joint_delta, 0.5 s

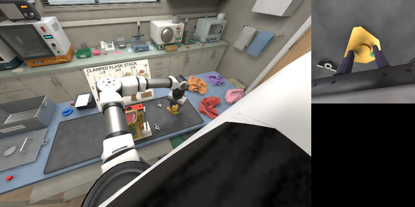R joints 5 96 102 99 85 77 -34, 547 -417 34, -1 0 -100, -94 -35 1, 47. Torso joints 671. Base. Camera 235 -44 610, 55 -37 -75, -56 -83 0

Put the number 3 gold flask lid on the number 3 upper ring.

R501497504499505496499477
